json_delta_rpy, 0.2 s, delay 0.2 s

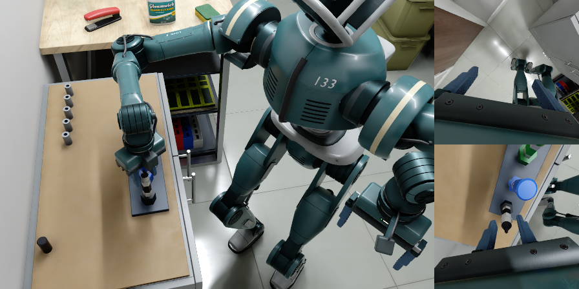R 455 -176 135, 0 0 -100, -100 1 0, 40. L 298 320 277, 0 0 -100, 0 -100 0, 110. Base. Camera 751 322 939, -48 -43 -77, -70 71 4

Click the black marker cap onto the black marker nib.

{"right": {"position": {"x": 1.2, "y": 0.3, "z": 34.6}, "rotation": {"roll": 0.3, "pitch": -0.6, "yaw": 1.8}}}
